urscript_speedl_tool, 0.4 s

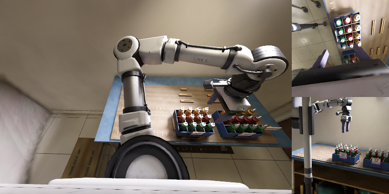R 286 370 212, 1 100 -2, 3 2 100, 80. Base. Camera 1451, 0 79 61, 100 0 0

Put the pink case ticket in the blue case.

halt
